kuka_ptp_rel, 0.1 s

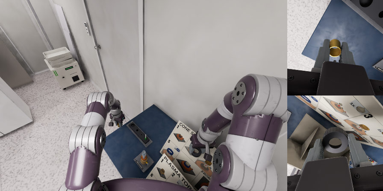R joints 12 27 -2 141 -3 14 -13, 324 -247 286, -1 -1 -100, 7 -100 1, 51. L joints 5 66 11 70 0 32 -26, 545 235 128, 1 0 -100, -35 -94 -1, 23. Torso joints 923. Base. Camera 25 6 953, 71 6 -70, 8 -100 0

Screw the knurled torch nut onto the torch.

R: PTP_REL {A1 -4.20, A2 1.18, A3 -0.17, A4 -2.15, A5 -0.07, A6 1.08, A7 2.02}
R: GRIP(41.0)
L: GRIP(0.1)
